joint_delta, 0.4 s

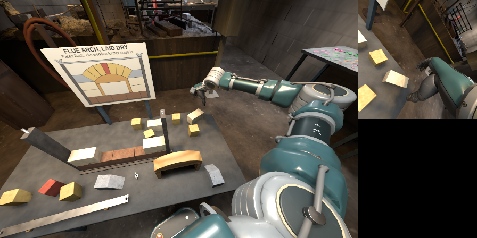R joints 92 77 -101 98 62 -52 31, 562 -424 219, -1 -17 -99, 100 -4 -1, 81, tips 16 -1 125, 23 94 126, 6 95 126, -10 40 66, -21 39 59. Torso joints 684. Base. Camera 122 -43 683, 58 -32 -75, -48 -88 0

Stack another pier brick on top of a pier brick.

R400441465377532681396499t500500500i500500500m500500500l500500500 B500500500
